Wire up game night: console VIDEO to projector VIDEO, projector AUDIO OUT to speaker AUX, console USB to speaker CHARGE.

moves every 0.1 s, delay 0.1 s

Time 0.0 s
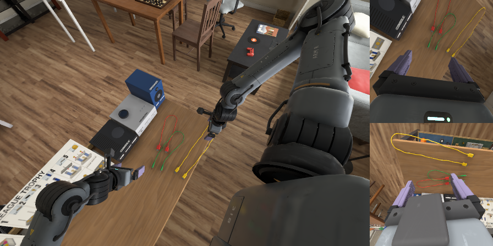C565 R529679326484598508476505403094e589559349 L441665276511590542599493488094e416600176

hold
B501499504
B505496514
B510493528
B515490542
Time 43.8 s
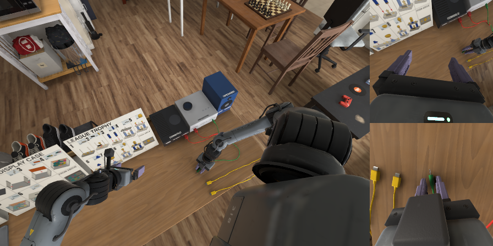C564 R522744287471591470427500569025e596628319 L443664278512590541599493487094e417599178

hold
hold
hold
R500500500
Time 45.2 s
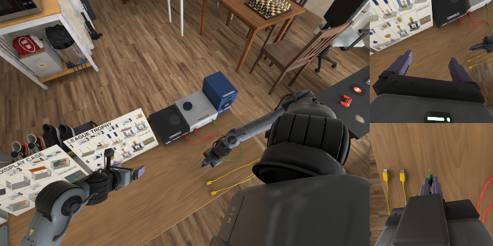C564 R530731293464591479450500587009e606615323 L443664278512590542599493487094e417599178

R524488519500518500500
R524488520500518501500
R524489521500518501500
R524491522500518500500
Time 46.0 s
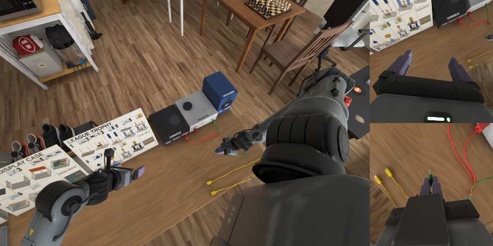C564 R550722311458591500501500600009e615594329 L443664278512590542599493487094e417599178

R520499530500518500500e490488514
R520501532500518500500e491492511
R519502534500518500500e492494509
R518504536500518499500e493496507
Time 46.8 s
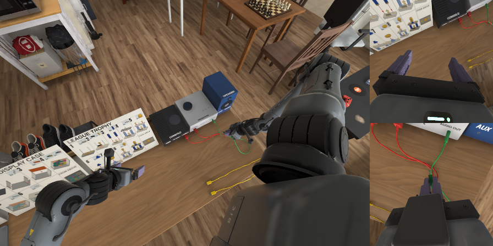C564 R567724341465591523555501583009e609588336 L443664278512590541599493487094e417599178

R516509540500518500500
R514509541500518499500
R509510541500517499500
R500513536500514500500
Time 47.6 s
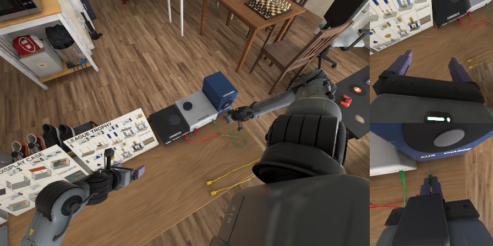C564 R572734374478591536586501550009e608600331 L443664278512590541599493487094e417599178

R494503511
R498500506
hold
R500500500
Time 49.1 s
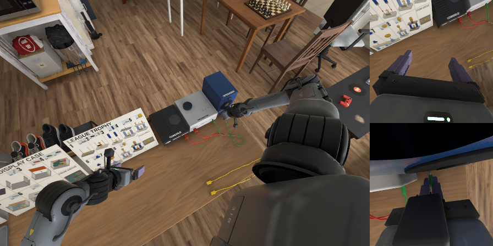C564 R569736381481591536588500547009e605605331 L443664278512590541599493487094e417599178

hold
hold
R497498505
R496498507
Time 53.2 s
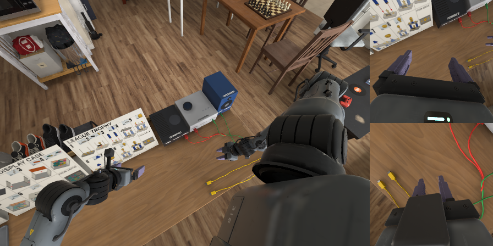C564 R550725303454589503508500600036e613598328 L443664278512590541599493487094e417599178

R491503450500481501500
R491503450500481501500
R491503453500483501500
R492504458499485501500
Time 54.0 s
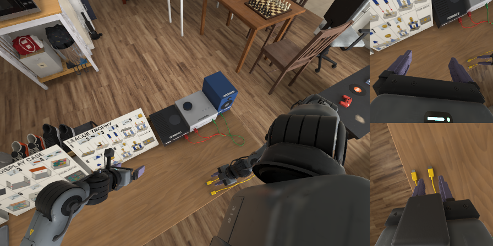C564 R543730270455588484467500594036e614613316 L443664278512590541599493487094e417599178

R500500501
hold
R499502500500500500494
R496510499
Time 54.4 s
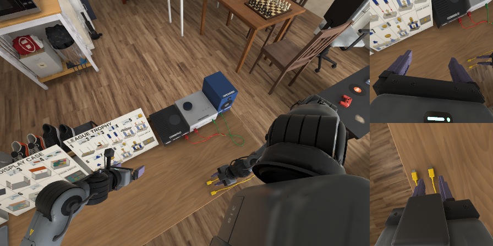C564 R543730270455588484466500594036e614613316 L443664278512590541599493487094e417599178

R492520497
R490524496500499500500
R491523496
R493519497
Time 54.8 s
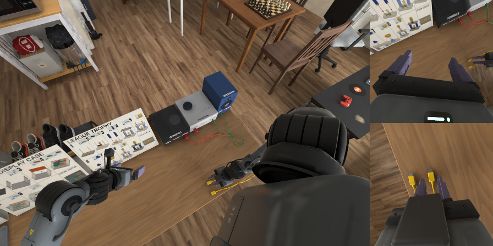C564 R539738269455588484466500594030e612619312 L443664278512590541599493487094e417599178

R494514497
R496508499
hold
hold
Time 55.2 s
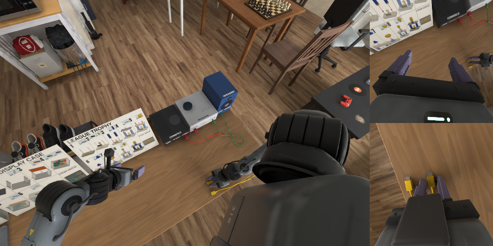C564 R537744268455588484466500594030e609625308 L443664278512590541599493487094e417599178

R501499500500500500470
hold
R500500500
hold
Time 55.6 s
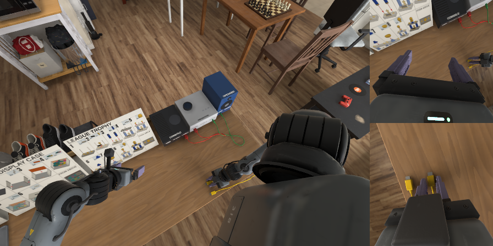C564 R537743268455588484466500594018e609625308 L443664278512590541599493487094e417599178

hold
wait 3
R499490500
R498479502500501500500
R494472508500505500500e505485515
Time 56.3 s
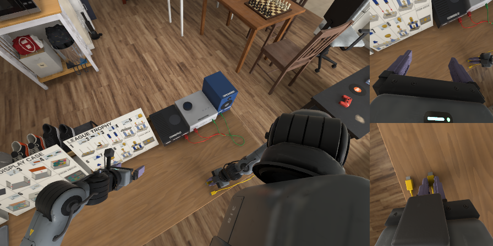C564 R537743268455588484466500594016e609624309 L443664278512590541599493487094e417599178

R488469514500508501500
R483470518500511501500
R481473521500514501500
R480475521500514501500
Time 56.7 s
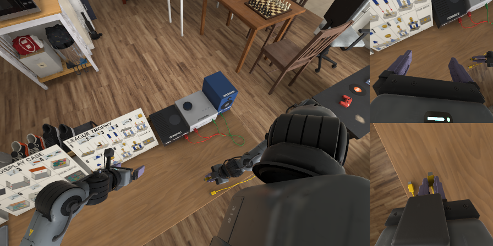C564 R532728274453588489477500597016e612617315 L443664278512590542599493487094e417599178

R481477520500513500500
R485482516500510500500
R490488510500507501500
R495494505
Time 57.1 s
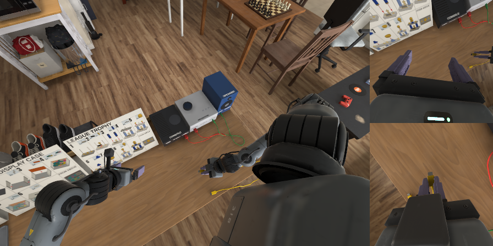C564 R524718282451587498496500600016e612614318 L443664278512590542599493487094e417599178

R499499502500501500500
hold
R500500500
hold
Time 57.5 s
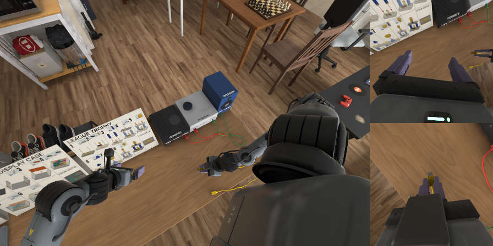C564 R523717283451587500499500600016e612613318 L443664278512590541599493487094e417599178

hold
hold
hold
hold
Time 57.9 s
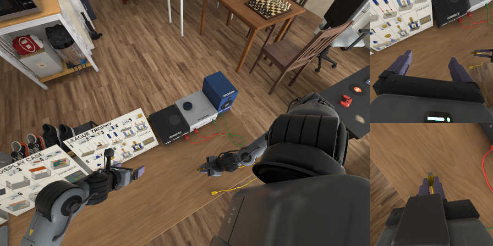C564 R523717283451587500499500600016e612613318 L443664278512590541599493487094e417599178

R494501503500504500500
R487502506500509500500
R480502509500513500500
R476503512500515500500
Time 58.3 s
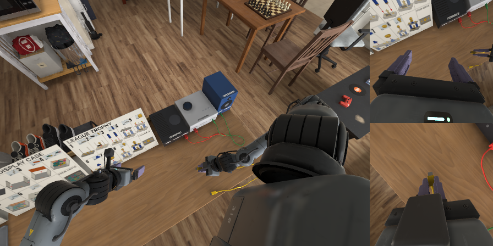C564 R520717285451587503506500600016e612616316 L443664278512590541599493487094e417599178

R474504513500517500500
R473504514500518500500
R473505515500518499500
R474505516500518499500
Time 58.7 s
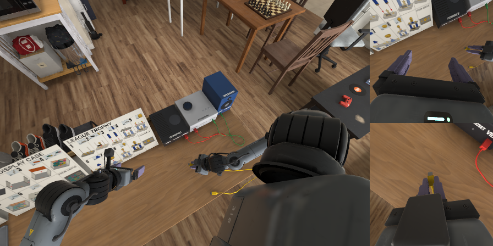C564 R509719290453587515530500595016e608626308 L443664278512590541599493487094e417599178

R473506517500517500500
R474507518500517500500
R473508520500518500500
R473510521500518500500
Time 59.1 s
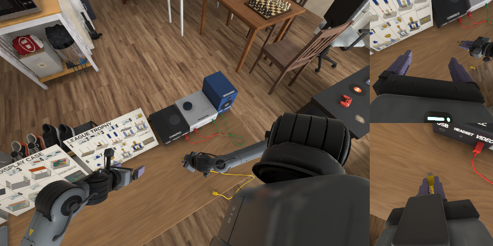C564 R497722298459588526555500584016e600637298 L443664278512590541599493487094e417599178

R474512523500518500500e466519488
R474514525500517499500
R476515527500516499500
R479517526500515500500
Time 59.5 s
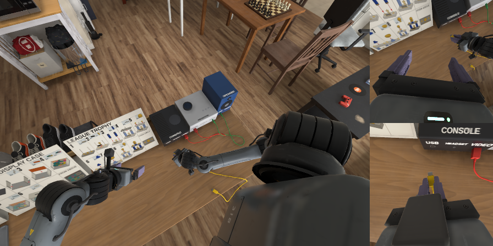C564 R486728309469588536576500565016e585646292 L443664278512590541599493487094e417599178

R484517523500513500500
R488515521500510500500
R492510516500505500500
R495504510500502500500
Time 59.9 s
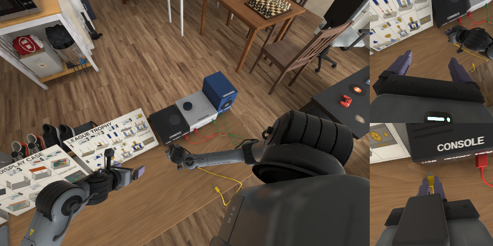C564 R478735319477588541587500549016e571650288 L443664278512590541599493487094e417599178

R498501505
hold
hold
hold
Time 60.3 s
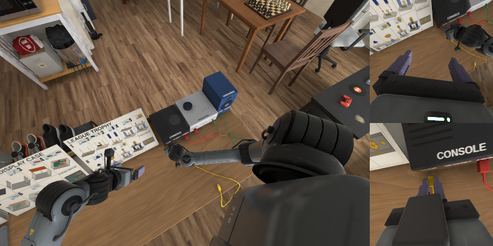C564 R477736322478588542588500547016e569651288 L443664278512590541599493487094e417599178

hold
hold
hold
hold
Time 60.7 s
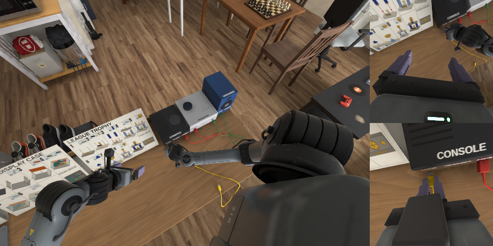C564 R477736322477588542588500547016e569651288 L443664278512590541599493487094e417599178

hold
hold
hold
hold
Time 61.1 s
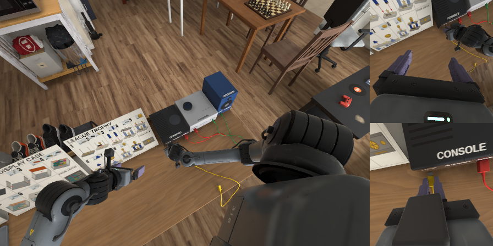C564 R477736322477588542588500547016e569651288 L443664278512590541599493487094e417599178

hold
hold
hold
hold
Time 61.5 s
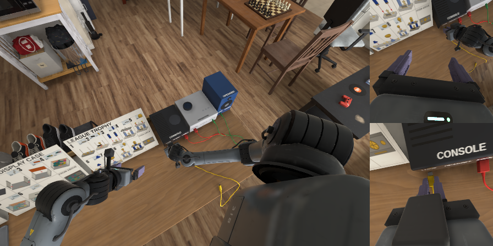C564 R477736322477588542588500547016e569651288 L443664278512590541599493487094e417599178

hold
hold
hold
hold
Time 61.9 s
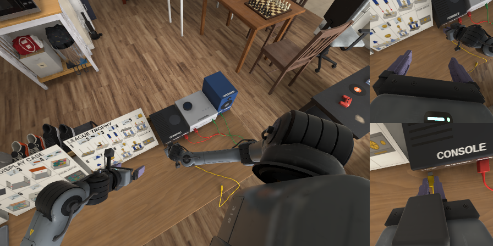C564 R477736322477588542588500547016e569651288 L443664278512590541599493487094e417599178

hold
R499499502
R498499504
R497499506
R497499505
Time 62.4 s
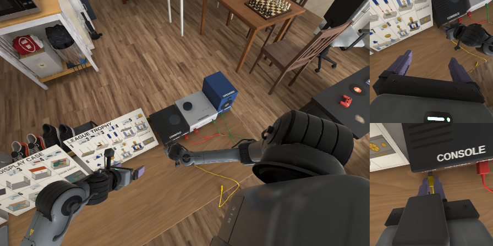C564 R476736323478588542588500547016e569651289 L443664278512590541599493487094e417599178

R496498505501499501500
R496498507
R495498508
R494497510
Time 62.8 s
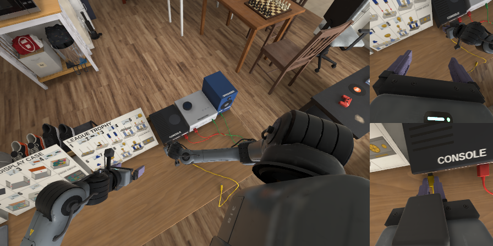C564 R476736324477588541587500548016e568651289 L443664277512590541599493487094e417599178

R494497511501501501500
R493497512
hold
hold
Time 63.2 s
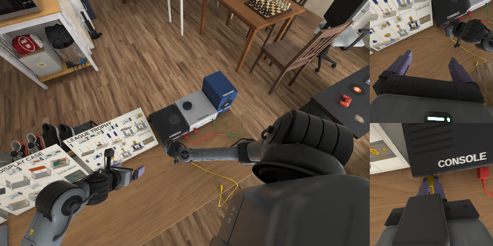C564 R475736326478589540588500548016e567651289 L443664277512590541599493487094e417599178

hold
R497498505
R499499502502500501517
R499499501
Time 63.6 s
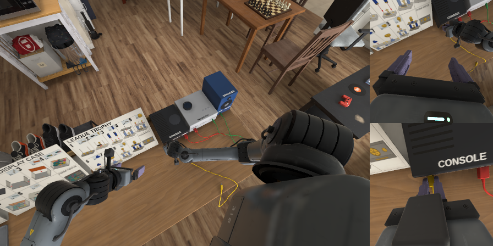C564 R475736325478588541588500548016e567651289 L443664278512590541599493487094e417599178

R499499501501500501500
hold
hold
R501500499
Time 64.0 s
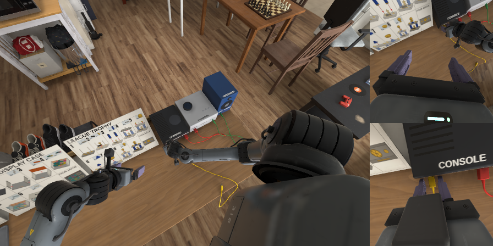C564 R475736326477588542588500548033e567651289 L443664278512590541599493487094e417599178

R501498499
R503490495
R507481490
R517478482500503500500
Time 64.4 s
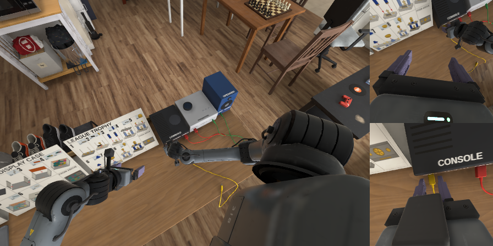C564 R475734324477588542588500548033e569651289 L443664278512590541599493487094e417599178

R528481474499506500500e524494504
R535487468499508500500
R539493467499509500500
R541496465499510499500
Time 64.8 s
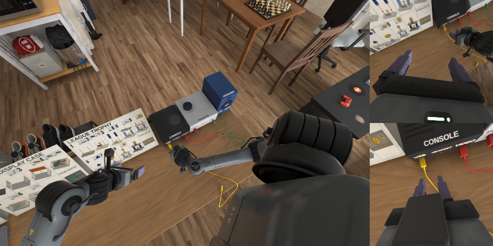C564 R488725312481588543592501540033e579648290 L443664278512590542599493487094e417599178

R542497465499510499500
R541498466499510499500
R541498466499510499500e512498489
R540498465498510500500e516498477
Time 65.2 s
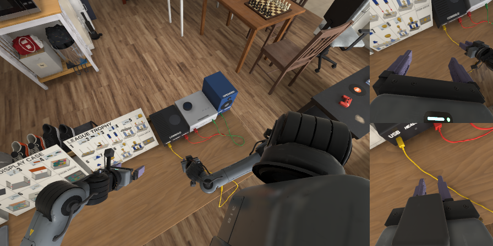C564 R506724297488589543597501526033e587646288 L443664278512590541599493487094e417599178

R540499465499510499500e523495458
R541501464499510499500e526490446
R541501464499510499500e528484443
R541501466499509499500e527479443
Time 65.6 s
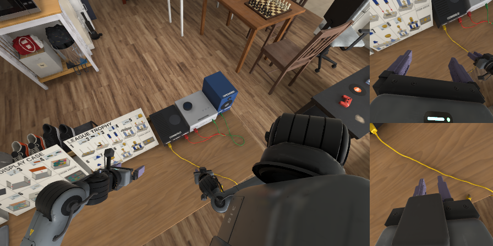C564 R524723281494591542599501511033e596643272 L443664278512590541599493487094e417599178

R540502465499509500500e525473445
R540503465499510500500e521472455
R540503465499509500500
R536502468499508500500
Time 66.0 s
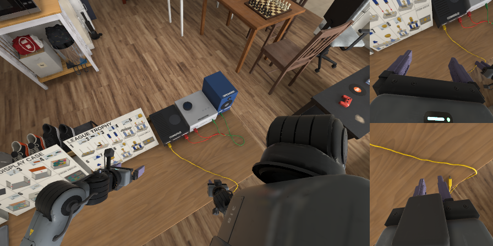C564 R540724267500591540600501498033e607632249 L443664278512590541599493487094e417599178

R532503472499508499500
R521507483499505499500
R510510495500503500500
R504508501
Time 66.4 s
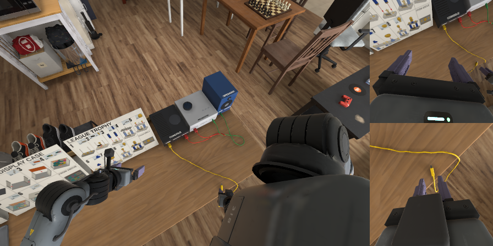C564 R553726255505592539599500487033e612626243 L443664278512590541599493487094e417599178

hold
hold
hold
R500511504501498500494
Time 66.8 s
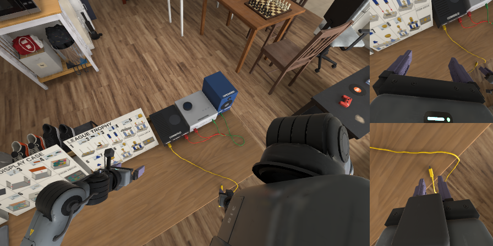C564 R555728255505592539599500486033e612626243 L443664278512590541599493487094e417599178

R500522507502497500500
R500526508502497500500
R501525507501498500500e492511509
R501520507
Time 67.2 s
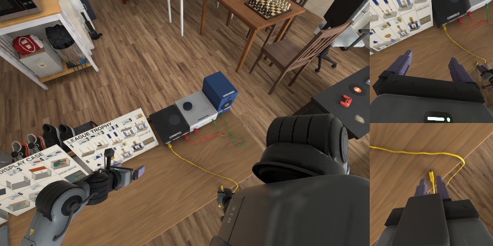C564 R555737258504591542599500489027e609629245 L443664278512590541599493487094e417599178

R501515507500499500500
R501508503
hold
hold
